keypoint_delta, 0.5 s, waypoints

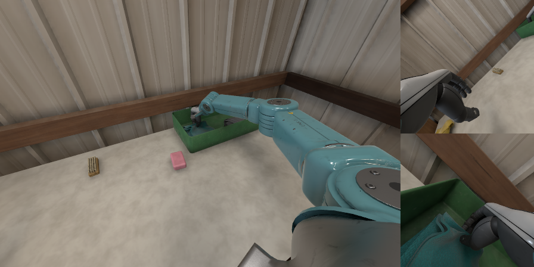R -21 472 689, -5 99 11, -43 -12 89, 8, tips 12 37 123, 21 59 125, 4 61 125. L -465 332 66, -16 91 37, 35 41 -85, 38, tips 15 -21 125, 21 -73 125, 4 -73 125. Base. Head -42 38. Camera 509, 0 61 79, 100 0 0

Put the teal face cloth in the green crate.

R502501496508503483493498516t504487501i500508500m499507500 L500500500498499504501503496t500500500i500500500m500500500 B500500500
